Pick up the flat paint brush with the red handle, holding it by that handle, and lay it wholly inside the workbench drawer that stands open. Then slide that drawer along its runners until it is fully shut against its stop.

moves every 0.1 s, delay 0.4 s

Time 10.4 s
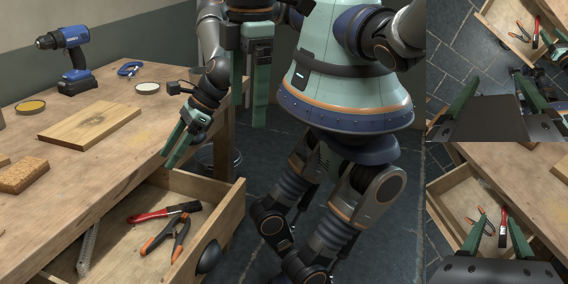C529 R471611432445582482469500595051e500546511 L513564385501600500468500595080e585508382

R498489503
R499496501
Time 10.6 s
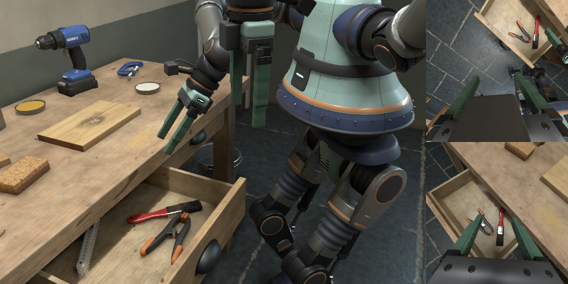C529 R470601434445582482469500595069e499541513 L513564385501600500468500595080e585508382

hold
hold
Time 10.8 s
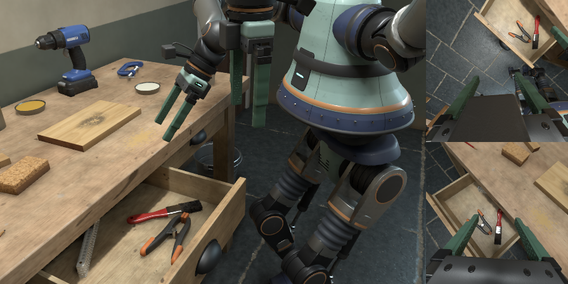C529 R470595436446582482469500595080e498537516 L513564385501600500468500595080e585508382

L503509506502493502496
L506518511505485504492
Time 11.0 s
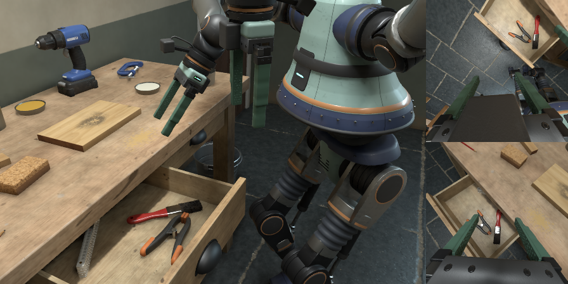C529 R469593436446582482469500595080e498535517 L513564385501600500468500595080e585508382

L507523514508477505500
L507524515510471505495
L507524517514465505500
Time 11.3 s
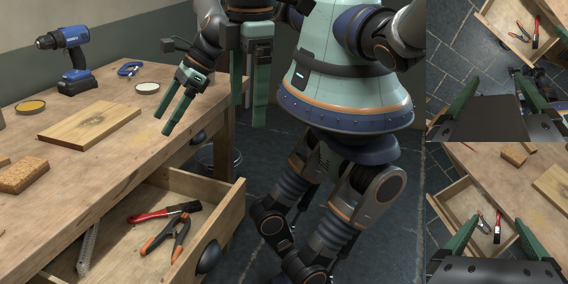C529 R469593436446582482469500595080e498535517 L513564385501600500468500595080e585508382

L506524517517461505496
L506524516519459503500
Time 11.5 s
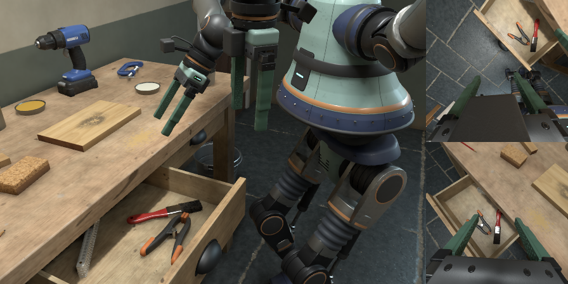C529 R469593436446582482469500595080e498535517 L515568388498600503458496591072e588509380

L506523516521459502496
L507522517523461500500
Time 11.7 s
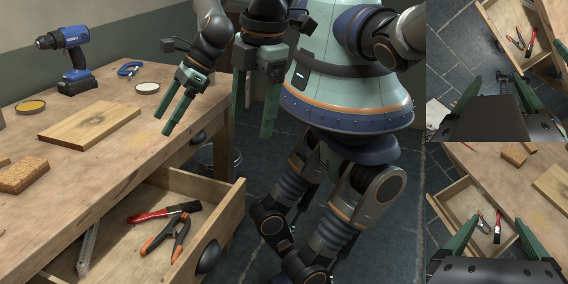C529 R469593436446582482469500595080e498535517 L516573391492599509440488579067e592512378

L507523517525462498496e529548489
L507523516526463495500e526556492
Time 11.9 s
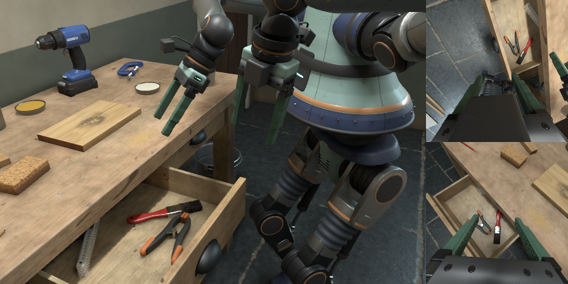C529 R469593436446582482469500595080e498535517 L517578395484597518421477557063e598517375

L507523516526465494496
L507524516526469493500
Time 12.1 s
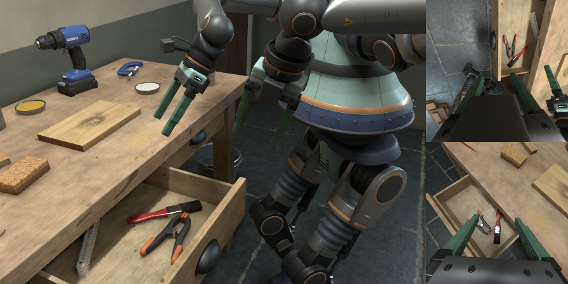C529 R469593436446582482469500595080e498535517 L519583399476593526409469526059e604523372

R500500500 L507525516524474493495
L506528515519480494500
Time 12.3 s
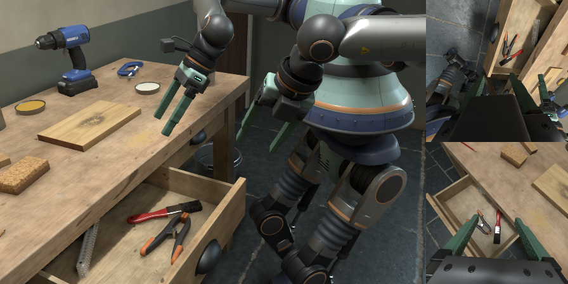C529 R469593436446582482469500595080e498535517 L520588402467588535406468493055e610533370

L505531514513486495496
L503535513507493497500
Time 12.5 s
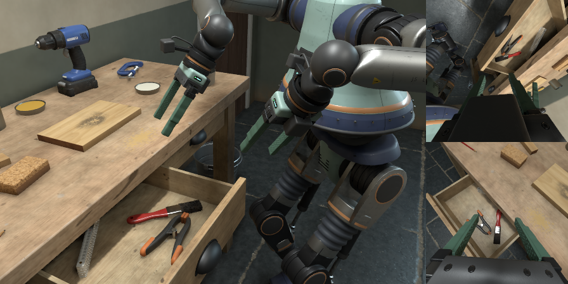C529 R469593436446582482469500595080e498535517 L522593406460582542410476463051e616548370

L501539512502498499496
L497544509
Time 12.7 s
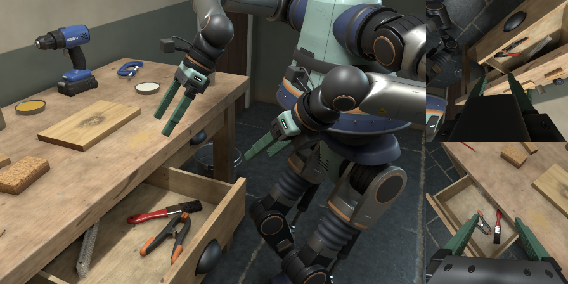C529 R469593436446582482469500595080e498535517 L523598410455575548419489442046e620564372

L492547507
L490547506
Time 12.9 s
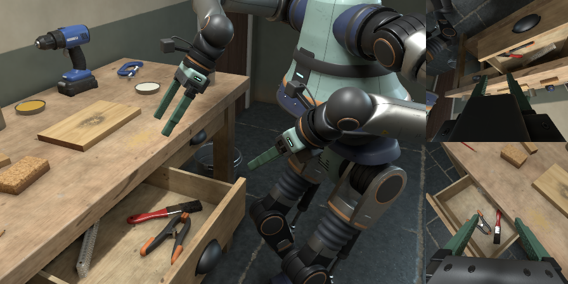C529 R469593436446582482469500595080e498535517 L524605413452572551426498433042e623571375

L489547506
L490543506
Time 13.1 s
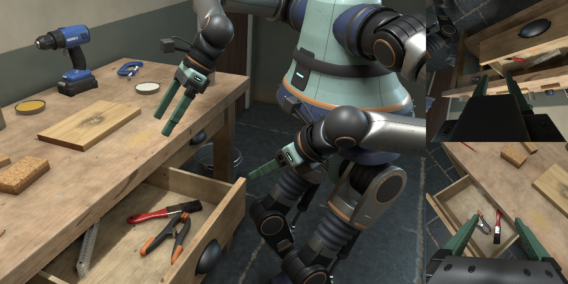C529 R469593436446582482469500595080e498535517 L524613416452571552427500431038e624574376

L490537506
L492528505
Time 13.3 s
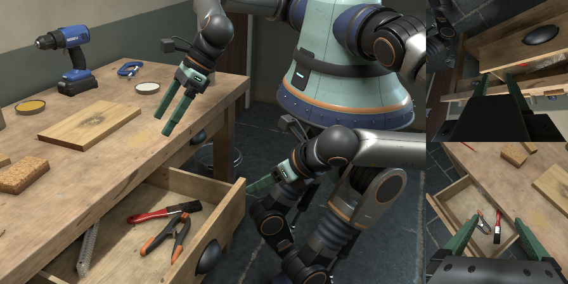C529 R469593436446582482469500595080e498535517 L523623417452571551427500431038e622577377

L494520503
L497510501
